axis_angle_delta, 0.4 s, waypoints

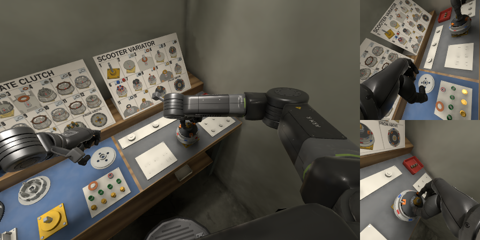R 482 -169 118, 0 0 -100, 59 -81 0, 21, tips 15 22 124, 15 72 126, 6 44 73, -10 41 62, -21 39 58. L 398 195 182, 0 0 -100, -90 44 0, 23, tips 16 -21 106, 17 -73 107, 6 -44 74, -10 -40 66, -21 -39 59. Base. Head -15 50. Camera 67 -19 666, 62 -17 -77, -26 -97 0

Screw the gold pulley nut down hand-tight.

right position: 0.1 0.0 0.5; gripper: 2.0; thumb: 0.0 0.1 0.0; index: 0.0 -0.1 0.0; middle: 0.0 0.0 0.1; ring: 0.0 -0.1 0.3; little: 0.0 0.0 0.1
left position: 0.0 0.0 0.0; rotation: 0.99 -0.15 0.08 0.1; gripper: 2.3; thumb: 0.0 0.1 0.0; index: 0.0 0.0 0.0; middle: 0.0 0.0 0.0; ring: 0.0 -0.1 0.0; little: 0.1 0.0 0.0
base: 0.0 0.0 0.0
head: 0.0 -0.1
